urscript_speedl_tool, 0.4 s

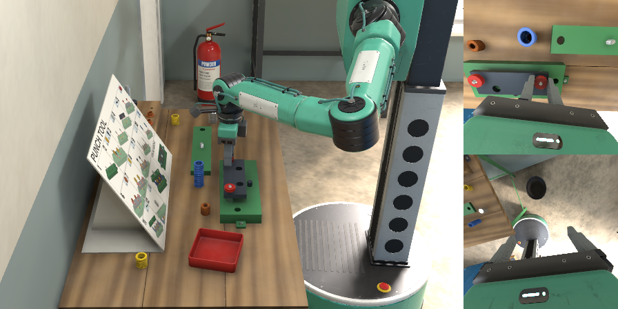R 30 626 2038, 0 100 0, 8 0 100, 110. L 9 890 1393, 0 100 -1, 13 1 99, 26. Base. Camera 962, 1 53 85, 100 -2 0

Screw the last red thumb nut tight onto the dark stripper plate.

speedl(in_tool([0.000, 0.000, 0.000, 0.00, 0.00, 0.00]), a=5) # right
rq_move(0) # right
speedl(in_tool([0.000, 0.000, 0.000, -0.01, 0.01, 2.24]), a=5) # left
rq_move(255) # left
set_base([0.000, 0.000, 0.000])
